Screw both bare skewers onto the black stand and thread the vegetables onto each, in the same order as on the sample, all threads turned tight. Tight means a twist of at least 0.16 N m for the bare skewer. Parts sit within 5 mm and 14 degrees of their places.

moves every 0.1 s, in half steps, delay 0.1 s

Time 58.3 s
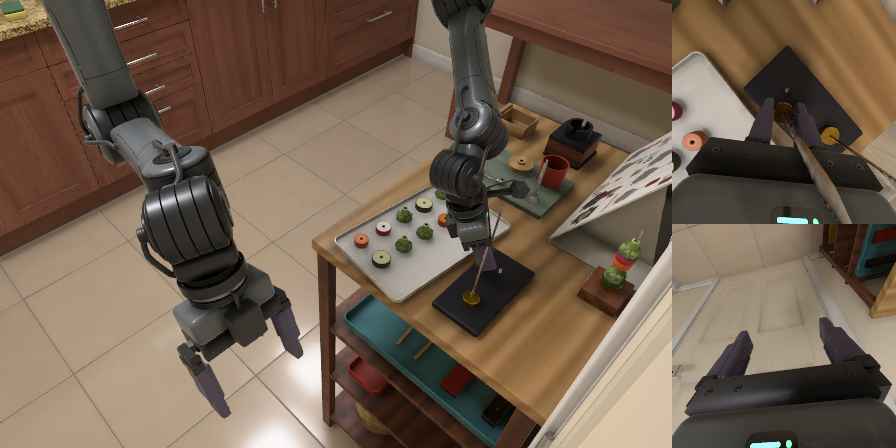C545 R478631320523594475573500569094e421603409 L573675404542591494486500401029e558585485

hold
hold
hold
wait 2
L518498498
L535500497
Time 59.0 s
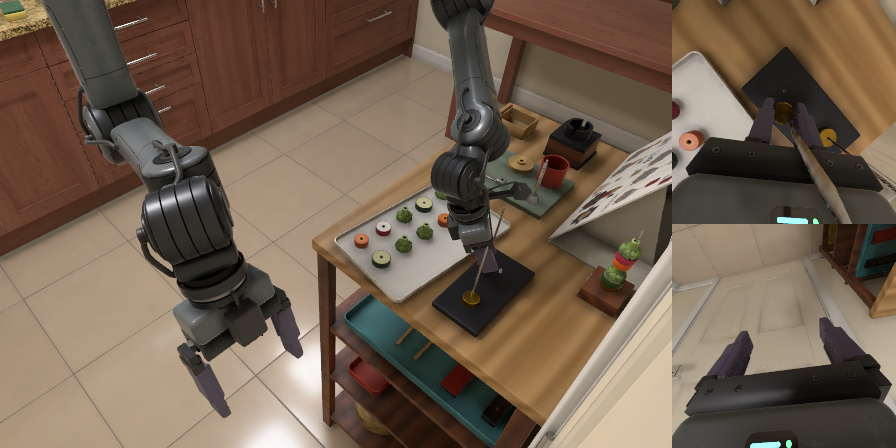C545 R478631320523594475573500569094e421603409 L573675403542591494486500401029e558585484

L537500496
L527502497
L513504498498500499500
L504504499
L502508501
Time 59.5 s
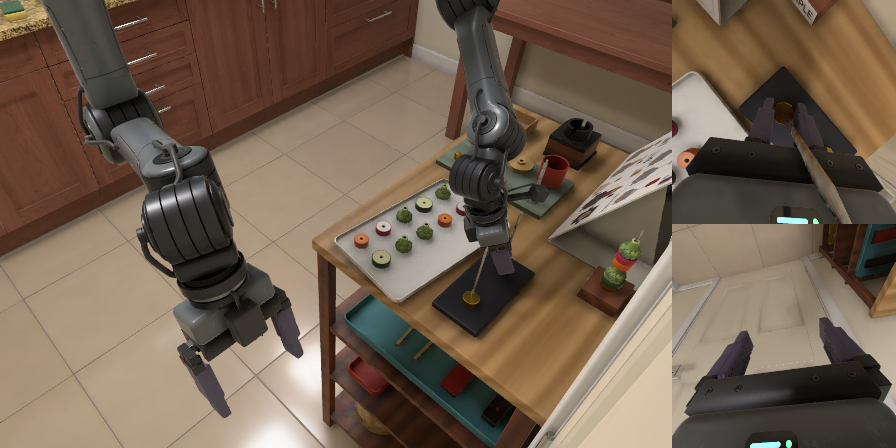C545 R478631320523594475573500569094e421603409 L580676402542591494486500401029e560584483

L503510499
L500510500
L498510499
L500508500
hold
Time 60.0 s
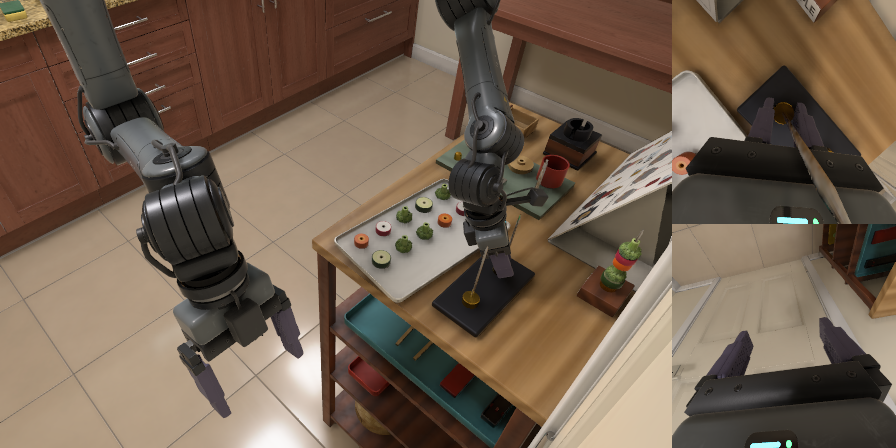C545 R478631320523594475573500569094e421603409 L580679403542591494486499401029e560584482

hold
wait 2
L501500498500534500500
L499500496500568500500
L499500496500586500500e550456532
L499500496502596501500
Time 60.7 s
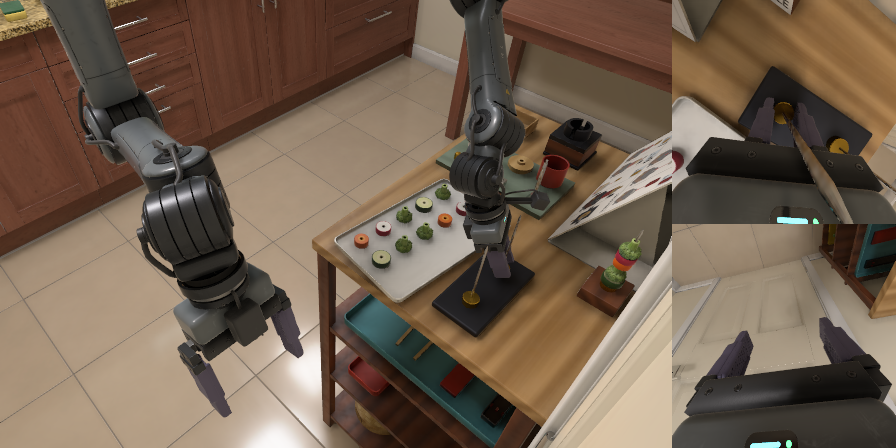C545 R478631320523594476573500569094e421603409 L580679402538590480454500411029e565579485

L498500495500600500500
L497500497501598498500
L497500497501598498500
L496500499501600498500
L496500499501600498500
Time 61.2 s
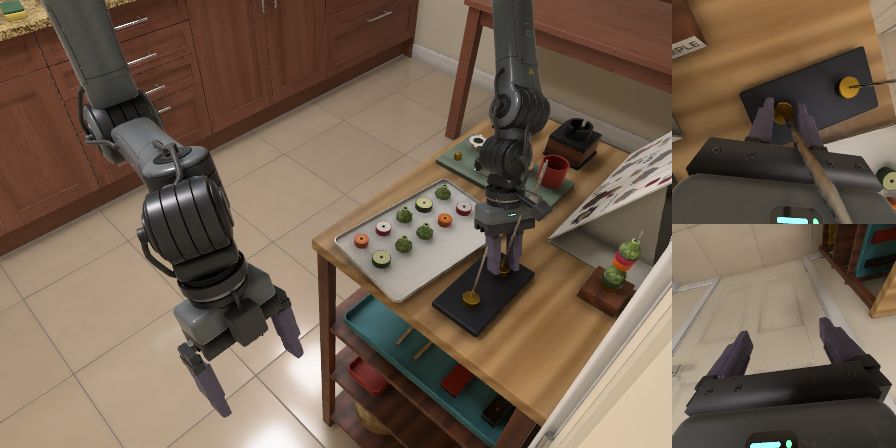C545 R478631320523594475573500569094e421603409 L579679401505590458401499486029e576567489

L498500499501598498500
L497500501501598498500
L497500501499596497500
L499500502499576497500
L502500501501552498514
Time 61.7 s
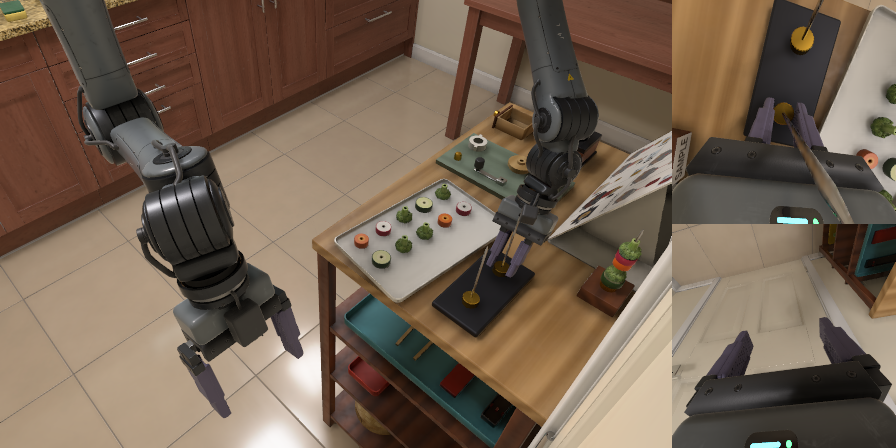C545 R478631320523594475573500569094e421603409 L578679402469590470429500570029e578560473

L503500499501528498500
L503500499
hold
hold
hold
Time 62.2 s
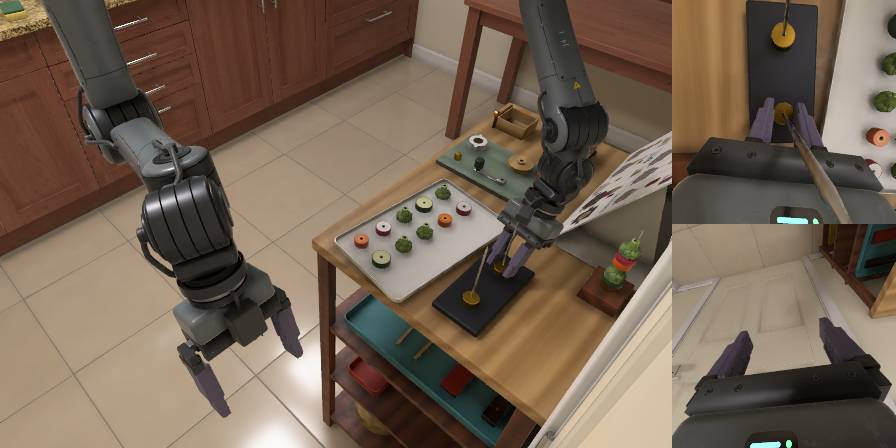C545 R478631320523594475573500569094e421603409 L578679402465590476443499582029e576559464

hold
hold
L500502500500494500500
L500502500500466500500
L500500500500434500500
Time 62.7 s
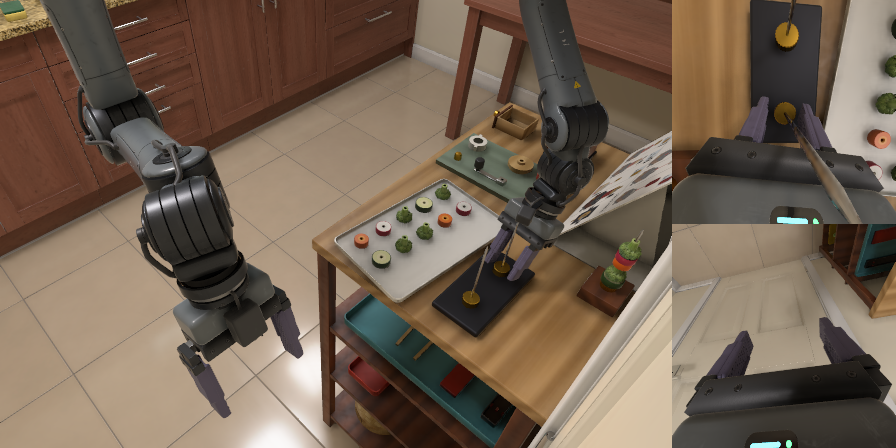C545 R478631320523594475573500569094e421603409 L578679401467591474438500579043e576559465

L502500501500414500500
L503500497498406499500
L505498498498402499500
L504498499500400500500
L504500499500400500500
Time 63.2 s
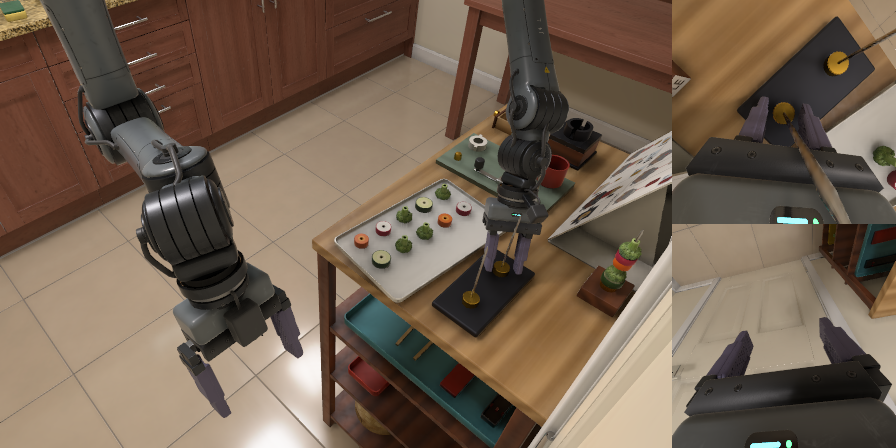C545 R478631320523594476573500569094e421603409 L579679401498591458400500504043e578564486

L504502499498402499500
L504502501498402499500
L501500503500402500500
L501500503500402500500
L501502503501406498500
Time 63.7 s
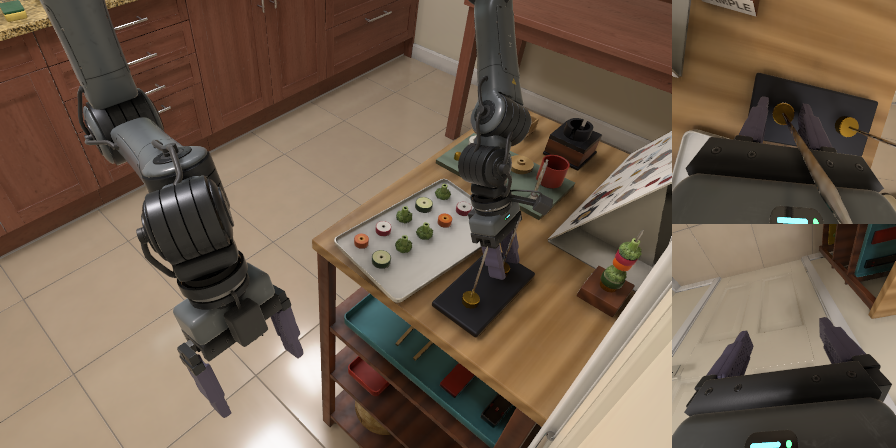C545 R478631320523594475573500569094e421603409 L580679402533591473439499421043e570575489

L501502504503424499500
L499502504502448501460
L499502502502474501460
L498500499500492500460
hold
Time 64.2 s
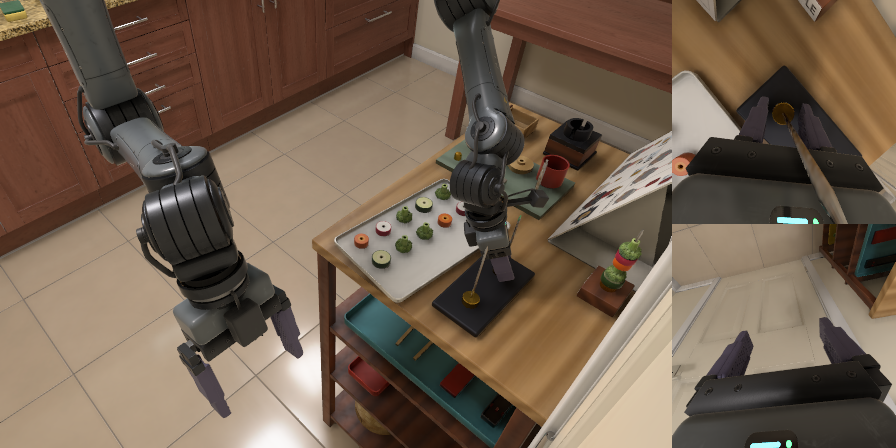C545 R478631320523594475573500569094e421603409 L581679403541591494486500401043e560584482

L500500500500502500460
hold
L501500498500506500500
L501500498500534500500
L499500496501566498500
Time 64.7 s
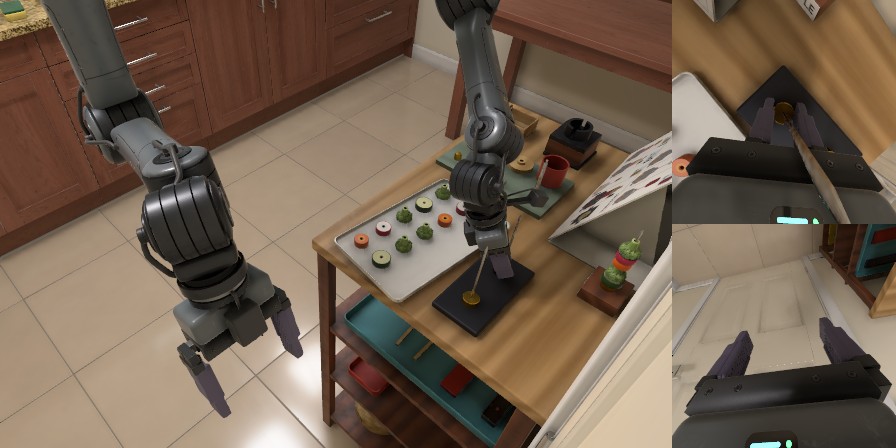C545 R478631320523594475573500569094e421603409 L581679403541591492481499402029e560584482

L499500496501586498500
L498500495500594500500
L498500495502598501500
L497500497502600501500
L497500497501600498500
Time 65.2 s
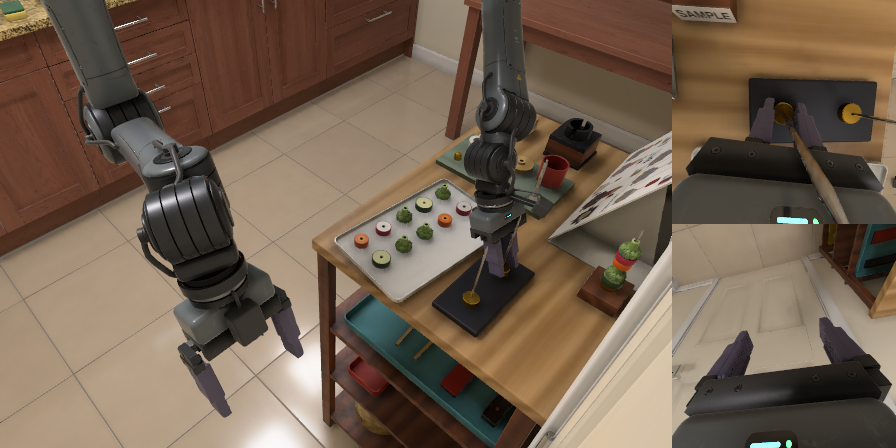C545 R478631320523594476573500569094e421603409 L580679401521591463413499450029e573571489

L496500499501600498500
L496502499501598498500
L497502501501598498500
L497502501501600498500
L497502501501596498500
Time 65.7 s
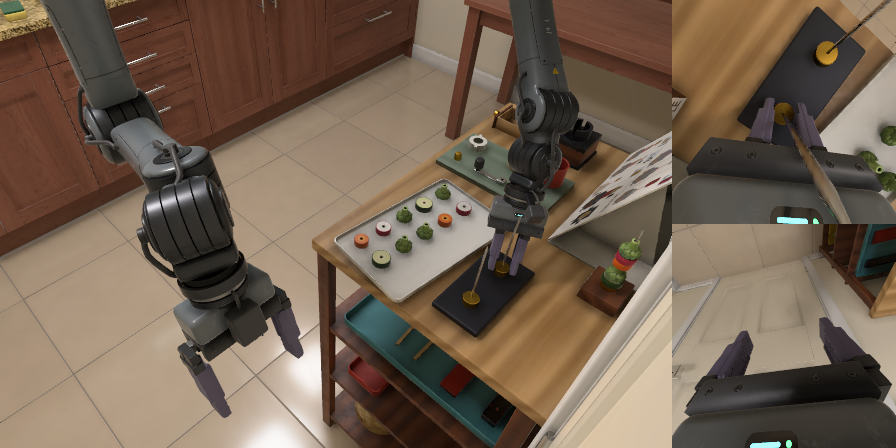C545 R478631320523594475573500569094e421603409 L578679401481590461409499542029e579562482

L499500502499576497500
L502500501499552497514
L503500499501528498500
hold
hold
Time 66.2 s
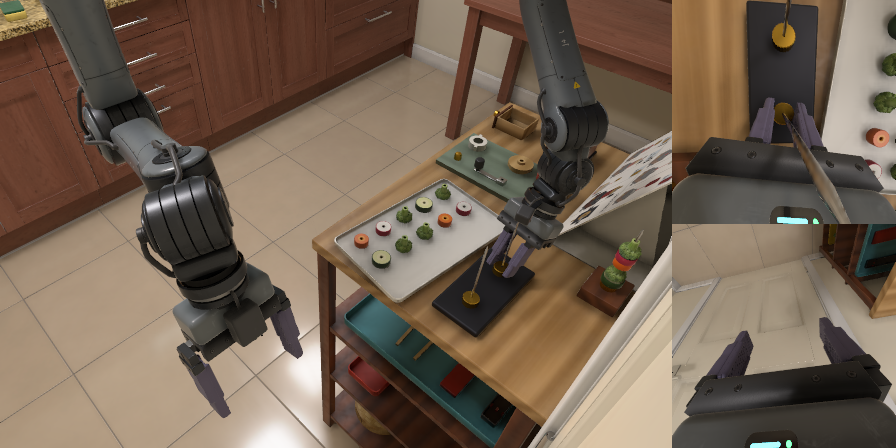C545 R478631320523594475573500569094e421603409 L578679402465590476443499582029e576559464

hold
hold
L499502502500494500500
L500502500500466500500
L501502498500434500500
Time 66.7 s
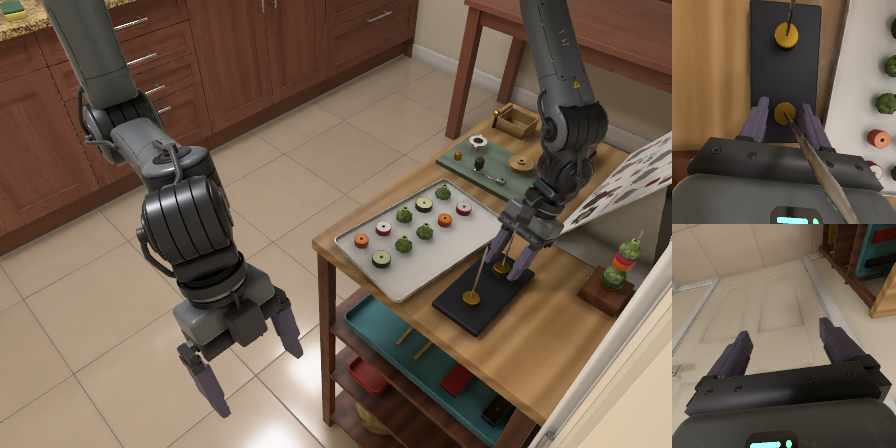C545 R478631320523594475573500569094e421603409 L578679402467591474438500579043e576559465

L503500499498414499500
L505498498498406499500
L505498498500402500500
L505500498500400500500
L504500499498400499500
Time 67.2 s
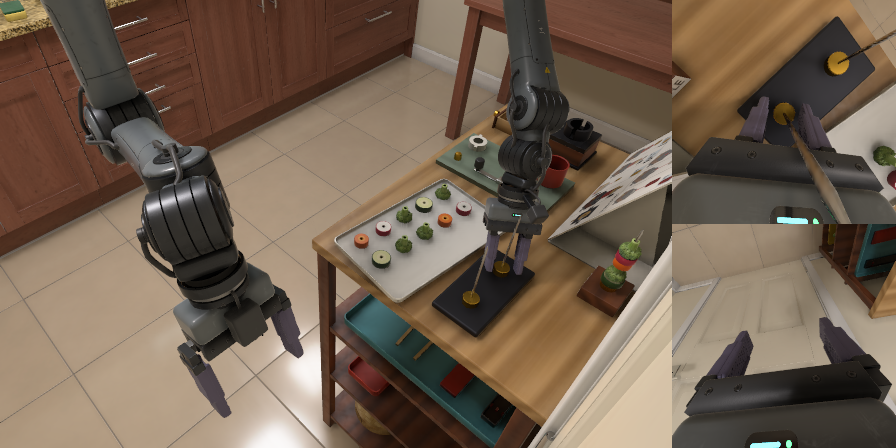C545 R478631320523594476573500569094e421603409 L579679401494591458401500514043e578564485

L504500501498402499500
L504500501500402500500
L502500501500402500500
L501502503500402500500
L501502504501406498500
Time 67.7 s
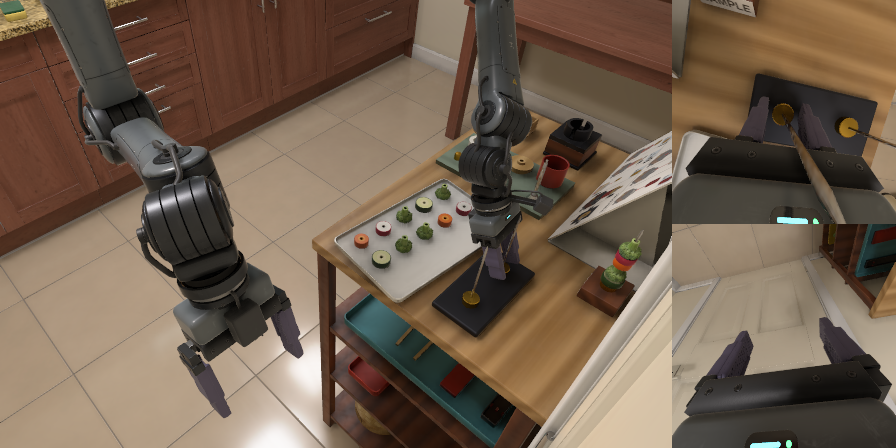C545 R478631320523594475573500569094e421603409 L581679402533591473439499421043e571574488

L499502504503424499500
L499502502502448501500
L499500502500474500500
L499500502
hold
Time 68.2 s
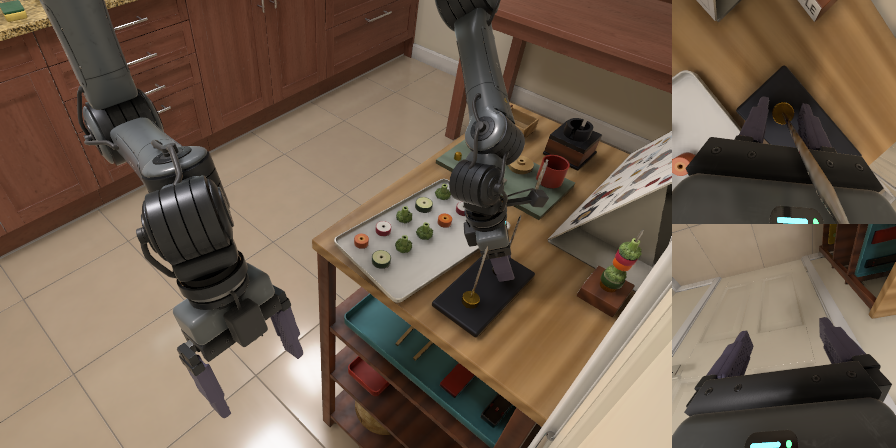C545 R478631320523594475573500569094e421603409 L581679403542591494487499401043e560584482

hold
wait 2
L500500500500500500460
L501500498502504501460
L501500498502534501460
L499500496500566500500
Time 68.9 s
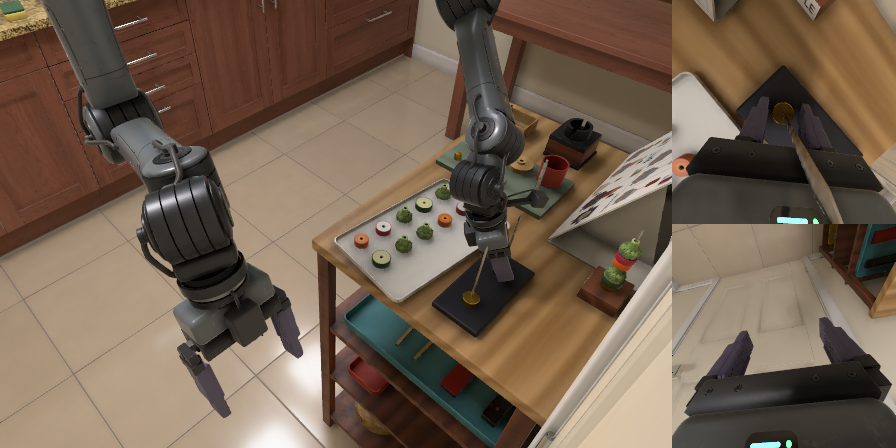C545 R478631320523594475573500569094e421603409 L580679402541591492481500402043e560584482

L501500498500586500461
L498500495500596500500
L497500497500598500500
L497500497500598500500
L496500499500600500500
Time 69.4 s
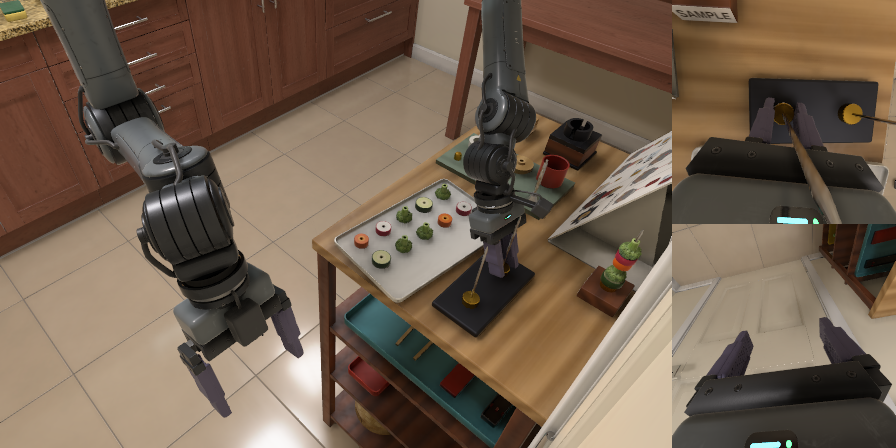C545 R478631320523594475573500569094e421603409 L580679401521591464413500450029e573571488

L496500499500600500500
L496500499500600500500
L497500501500600500500
L497500501501598498500
L499500502501594498500
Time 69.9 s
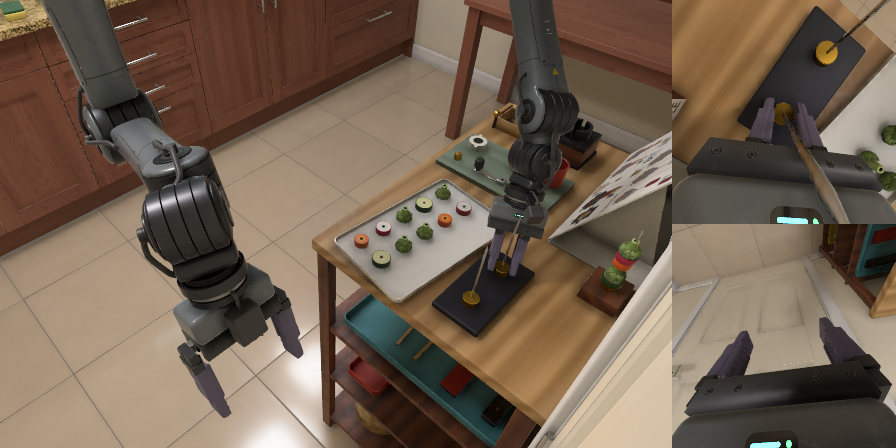C545 R478631320523594475573500569094e421603409 L579679401485590460406499534029e579562481

L501500503501576498500
L502500501501552498514
L504500499501526498500
L504500499501508498500
hold
